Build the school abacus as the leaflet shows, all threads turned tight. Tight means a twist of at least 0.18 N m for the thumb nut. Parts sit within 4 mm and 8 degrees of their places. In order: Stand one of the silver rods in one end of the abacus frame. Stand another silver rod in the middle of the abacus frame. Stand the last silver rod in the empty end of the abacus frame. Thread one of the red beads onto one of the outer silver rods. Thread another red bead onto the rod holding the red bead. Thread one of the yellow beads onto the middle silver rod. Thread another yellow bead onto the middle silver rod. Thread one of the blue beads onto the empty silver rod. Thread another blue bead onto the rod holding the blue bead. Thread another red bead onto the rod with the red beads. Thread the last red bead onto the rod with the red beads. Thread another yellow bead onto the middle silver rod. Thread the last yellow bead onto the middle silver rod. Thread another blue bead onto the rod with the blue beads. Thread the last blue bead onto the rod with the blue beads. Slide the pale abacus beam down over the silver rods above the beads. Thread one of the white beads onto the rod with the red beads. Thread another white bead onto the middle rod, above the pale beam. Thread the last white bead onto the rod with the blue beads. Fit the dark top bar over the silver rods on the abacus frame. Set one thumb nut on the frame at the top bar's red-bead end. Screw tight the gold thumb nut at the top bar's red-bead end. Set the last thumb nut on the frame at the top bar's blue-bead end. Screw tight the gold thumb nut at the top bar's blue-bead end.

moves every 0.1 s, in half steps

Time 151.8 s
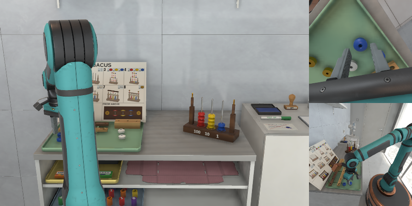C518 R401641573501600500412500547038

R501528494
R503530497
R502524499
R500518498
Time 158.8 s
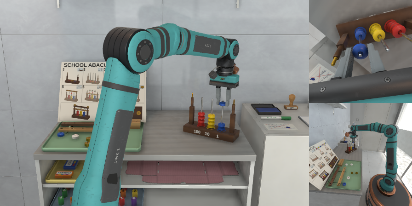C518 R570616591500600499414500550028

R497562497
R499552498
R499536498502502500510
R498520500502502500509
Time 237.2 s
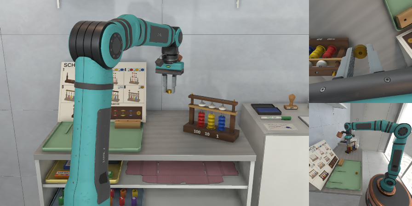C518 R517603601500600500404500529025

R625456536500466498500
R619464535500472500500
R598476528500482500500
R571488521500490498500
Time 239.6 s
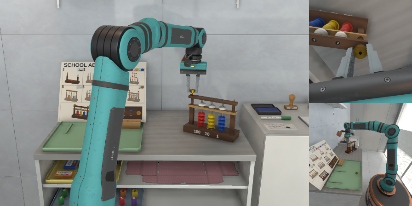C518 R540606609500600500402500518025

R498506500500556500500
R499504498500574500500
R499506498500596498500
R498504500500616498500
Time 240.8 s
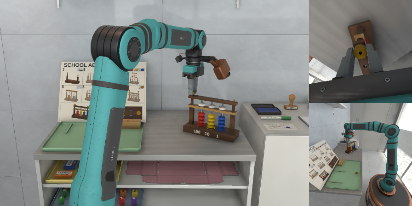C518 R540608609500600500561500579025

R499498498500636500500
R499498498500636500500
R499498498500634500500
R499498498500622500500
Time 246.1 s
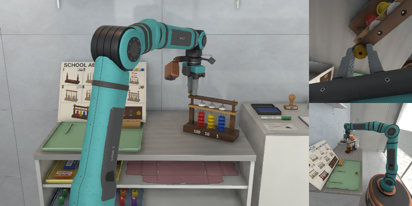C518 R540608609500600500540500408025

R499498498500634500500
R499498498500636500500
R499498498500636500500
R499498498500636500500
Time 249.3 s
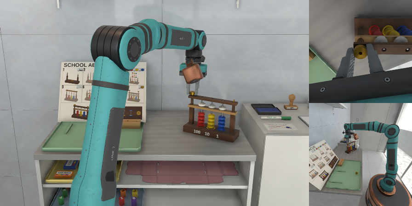C518 R540608609500600500596500472025

R499498498500442500509
R499498498500406500500
R498496500500384500500
R498496500500370498500
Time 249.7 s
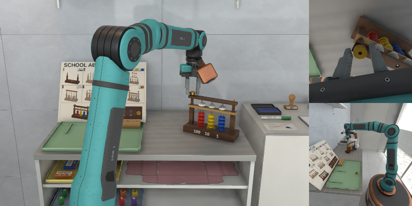C518 R540608608499600500597501526034

R498496500500364498500
R499496498500364498500
R499496498500364500500
R499496498500364500500
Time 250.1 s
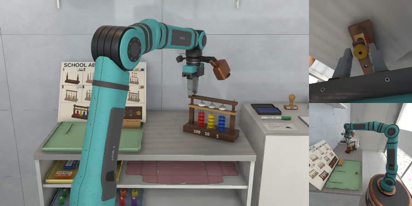C518 R540608608500600499548501588034

R498496500500364500500
R498496500502364499500
R498498500502364500500
R499498498502364500500
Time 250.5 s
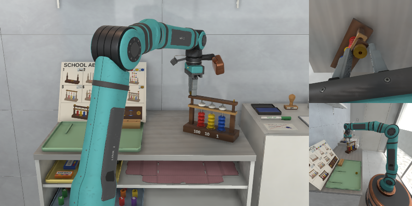C518 R540608609500600500469500595034

R499498498500364500500
R499496498500364500500
R496496499502364500500
R498496500502364500500
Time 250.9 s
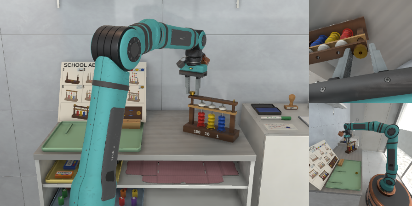C518 R540608609500600500410500543034

R499498498502364500500
R499498498500364500500
R499498498500364500500
R498498500500364500500
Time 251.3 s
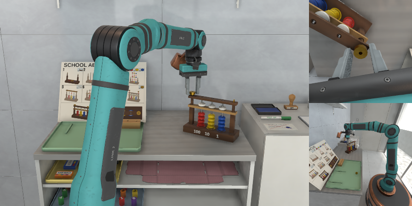C518 R540608608500600500407500465034

R498498500500364500500
R498496500500364500500
R499496498500364500500
R499496498500364500500
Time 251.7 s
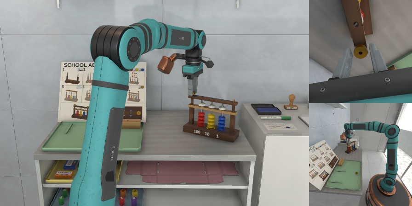C518 R540608609500600501461501408034

R499498498498364500500
R498498500498364500500
R498498500498364500500
R498498500500374500500
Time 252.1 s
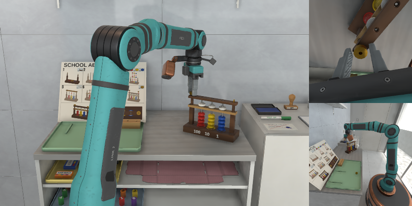C518 R540608609500600500540500408034

R499498498500390500500
R499498498500422500500
R499496498498456500466
hold
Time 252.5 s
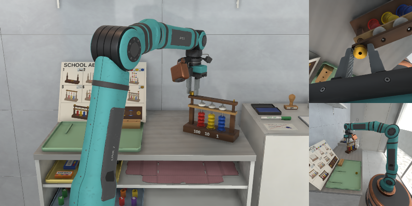C518 R540608609500600500575500434025

hold
hold
hold
R498496500500518500500
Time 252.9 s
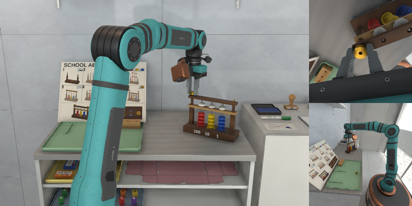C518 R540608608500600500575500434024

R498496500500546500500
R498496500500580500500
R499498498500608500500
R499498498500626500500
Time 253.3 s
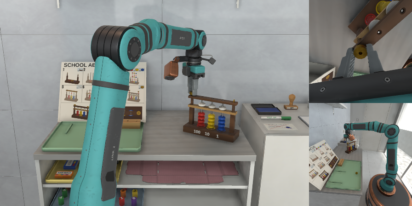C518 R540608608500600500536500407024

R499498498500632500500
R498498500500634500500
R498498500500636500500
R498498500500636500500
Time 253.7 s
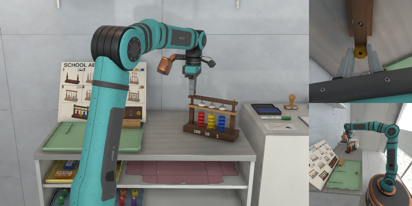C518 R540608609500600500458500409024

R498498500500636500500
R499498498500636500500
R499498498500636500500
R499498498500636500500
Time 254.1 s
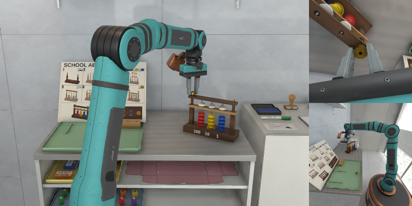C518 R540608608500600500405500468024

R498498500500636500500
R498498500500636500500
R498498500500636500500
R499498498500636500500
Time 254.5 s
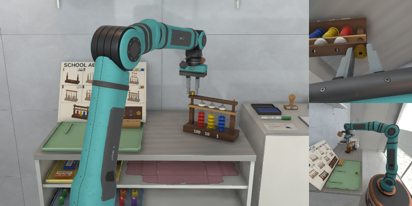C518 R540608609500600500411500546024

R499498498500636500500
R499498498500636500500
R498498500500638500500
R498498500500638500500
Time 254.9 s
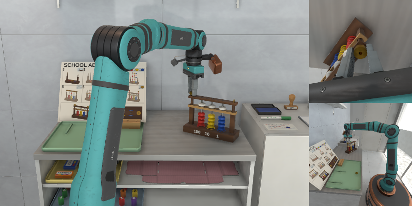C518 R540608608500600500473500596024

R498498500500636500500
R498498500500636500500
R499498498500636500500
R499498498500636500500
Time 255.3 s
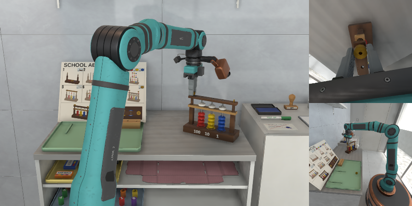C518 R540608608500600500551500586024

R499498498498636500500
R499498498498636500500
R499498498498636500500
R499498498500632500500
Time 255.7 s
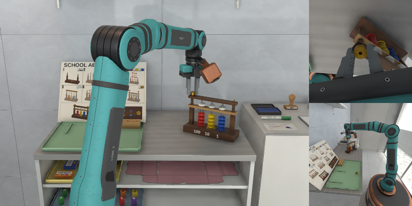C518 R540608609500600500597500523024

R499498498500616500500
R499496498500592500500
R498496500500556500500
R498496500500528500500
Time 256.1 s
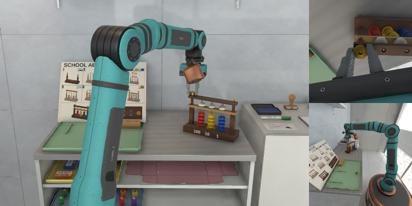C518 R540608609500600500596500473024

hold
hold
hold
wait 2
R499496498500474500510
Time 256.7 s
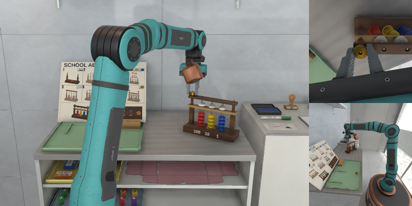C518 R540608609500600500596500471024

R499496498500444500500
R499496498500406500500
R498498500500382500500
R498498500500368500500
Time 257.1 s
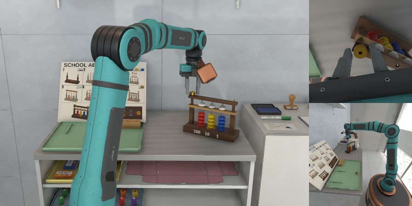C518 R540608609500600500597500526034

R498498500500362500500
R499496498500360500500
R499496498500360498500
R499496498500362498500
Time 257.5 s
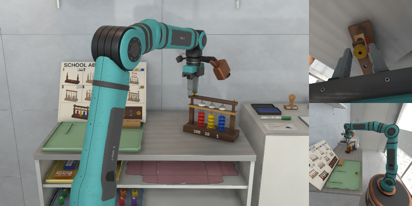C518 R540608609500600499546501589034

R499496498502362499500
R498496500502362500500
R498498500500360500500
R498498500500360500500
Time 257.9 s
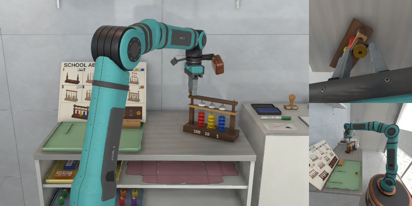C518 R540608609500600499466500594034

R499498498500360500500
R499496498502360500500
R499496498502360500500
R499498498502362500500
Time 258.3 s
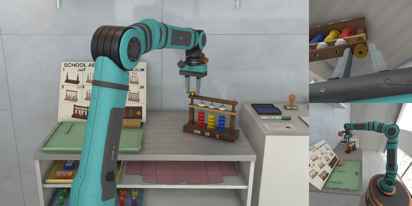C518 R540608609500600500408500538034

R499498498500362500500
R498498500500362500500
R498496500500360500500
R498496500500360500500
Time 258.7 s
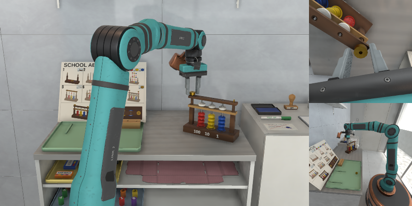C518 R540608609500600500409500458034

R499496498500360500500
R499498498500360500500
R499498498500362502500
R498498500500362500500
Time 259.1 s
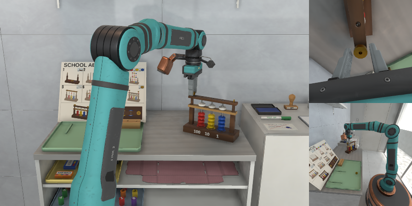C518 R540608608500600501469500405034

R498498500498362500500
R498498500498360500500
R499498498498364500500
R499498498500380500500
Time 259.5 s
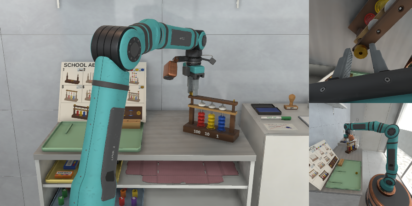C518 R540608609500600500548500413034

R499496498500402500500
R498496500500438500500
R498496500500470500465
hold
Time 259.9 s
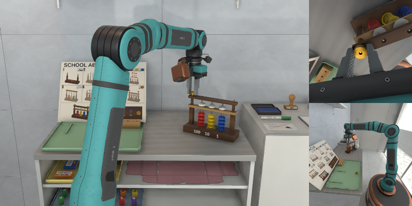C518 R540608609500600500576500435024

hold
hold
R499498498500506500500
R499498498500528500500
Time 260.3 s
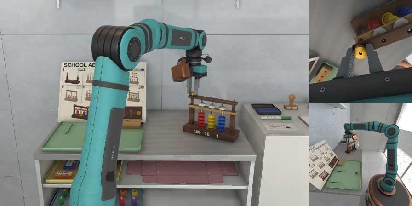C518 R540608609500600500575500434024

R499498498500558500500
R499498498500592500500
R497498497500616500500
R497498497500630500500
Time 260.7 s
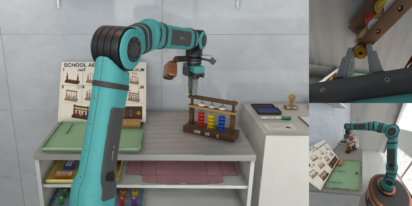C518 R540608609500600500530500405024

R496498499500634500500
R496498499500636500500
R498498500500636500500
R498498500500636500500
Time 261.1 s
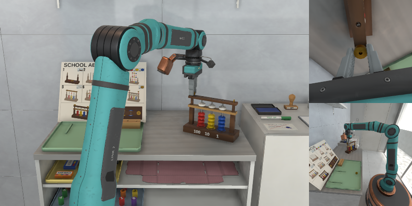C518 R540608608500600500452500413024

R498498500500636500500
R498498500500636500500
R498498500500636500500
R498498500500636500500
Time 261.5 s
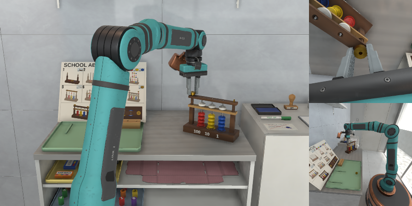C518 R540608608500600499403500475024

R498498500502636500500
R498498500502636499500
R498498500502636499500
R498498500500636500500
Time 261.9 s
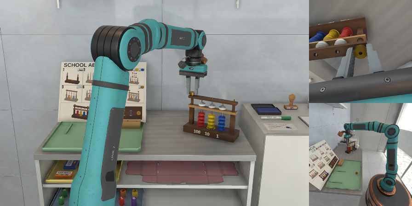C518 R540608608500600500415500552024

R498498500500636500500
R498498500500636500500
R499498498500636498500
R499498498500636498500
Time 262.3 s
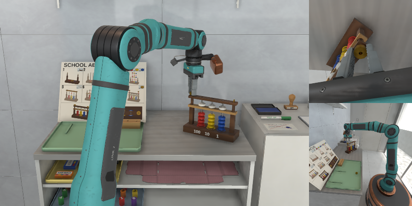C518 R539608608500600500479500598024

R500498498500636498500
R500498498500636500500
R500498498500638500500
R500498498500638500500
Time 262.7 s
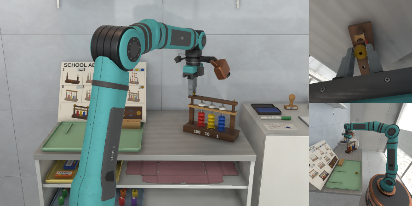C518 R539608609500600500557500582024

R500498498500636500500
R500498498500636500500
R499498498500636500500
R499498498500608500500
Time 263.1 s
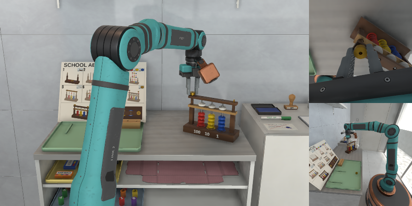C518 R540608609500600500599500516024

R499498498500564500500
hold
hold
hold
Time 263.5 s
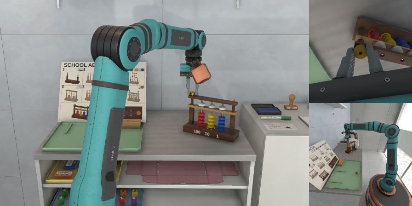C518 R540608609500600500600500497024

hold
R499498498500528500500
R499498498500552500500
R499498498500550500500
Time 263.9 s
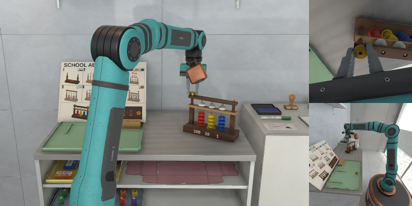C518 R540608609500600500598500480024

R499498498500530502500
hold
hold
hold
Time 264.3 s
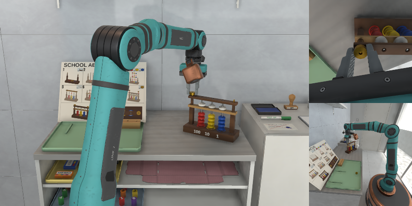C518 R540608609500600500596500472024

R499498498500472500510
R499498498500440500500
R499496498500404500500
R499496498500382500500
